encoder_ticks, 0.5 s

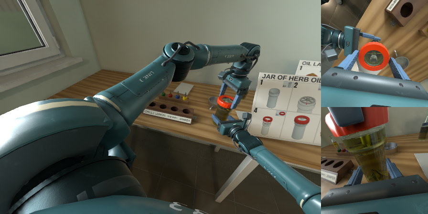R joints 65 -8 -94 38 -133 -10 26, 639 207 51, 57 81 -17, 82 -58 0, 62. L joints 101 15 -112 38 -69 88 167, 636 204 158, 0 0 -100, 56 83 0, 88. Torso joints 344. Base. Head 48 38. Camera 87 64 484, 53 58 -62, 74 -67 0
2790,1955,979,2486,539,1931,2342,62,3202,2219,779,2482,1267,3046,3944,88,344,0,0,2048,2594,2481

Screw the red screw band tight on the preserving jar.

2790,1954,979,2485,540,1931,2342,52,3200,2217,781,2478,1267,3048,3917,72,344,0,0,2048,2594,2481
